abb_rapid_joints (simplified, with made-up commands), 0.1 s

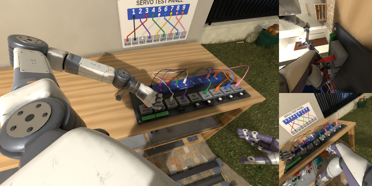R joints 14 67 -24 128 -91 41 -129, 425 -143 106, -21 82 -53, 98 15 -15, 96, tips 15 -12 123, 21 106 124, 4 106 125, -13 107 122, -28 104 102. L joints 91 80 -122 124 -19 21 15, 437 189 51, 73 -41 -55, 46 89 -5, 1, tips 16 -35 107, 18 -56 109, 6 -46 63, -11 -43 56, -22 -42 51. Torso joints 616. Base. Head 40 50. Camera 109 49 523, 49 41 -77, 64 -77 0
T_ROB_R: MoveAbsJ [14.0,67.1,-24.5,127.7,-91.1,40.5,-129.3], v10, fine, tool0;
T_ROB_R: g_MoveTo 96.0;
T_ROB_R: Set_thumb [15.0,-12.1,123.1];
T_ROB_R: Set_index [21.1,105.7,124.2];
T_ROB_R: Set_middle [4.0,106.3,125.3];
T_ROB_R: Set_ring [-12.5,106.7,121.6];
T_ROB_R: Set_little [-28.1,104.4,102.2];
T_ROB_L: MoveAbsJ [91.3,80.4,-122.1,124.0,-19.2,20.7,15.1], v10, fine, tool0;
T_ROB_L: g_MoveTo 1.1;
T_ROB_L: Set_thumb [15.9,-34.6,106.5];
T_ROB_L: Set_index [18.4,-55.9,108.8];
T_ROB_L: Set_middle [6.5,-45.6,62.8];
T_ROB_L: Set_ring [-10.6,-43.2,56.0];
T_ROB_L: Set_little [-22.2,-42.3,50.9];
Set_torso [616.0];
Set_base [0.0,0.0,0.0];
Set_head [39.9,50.1];

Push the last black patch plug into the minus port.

T_ROB_R: MoveAbsJ [14.2,66.9,-24.6,127.6,-91.3,40.7,-129.1], v10, fine, tool0;
T_ROB_R: Set_thumb [14.9,-12.0,123.1];
T_ROB_L: MoveAbsJ [89.7,80.0,-121.5,123.1,-17.6,20.9,13.0], v80, fine, tool0;
T_ROB_L: g_MoveTo 0.4;
T_ROB_L: Set_thumb [19.9,-53.5,95.0];
T_ROB_L: Set_index [22.6,-37.8,96.2];
T_ROB_L: Set_middle [6.5,-45.6,63.0];
T_ROB_L: Set_ring [-10.8,-43.5,55.9];
T_ROB_L: Set_little [-21.8,-42.3,50.9];
Set_base [0.2,-0.1,0.0];
Set_head [39.8,50.0];
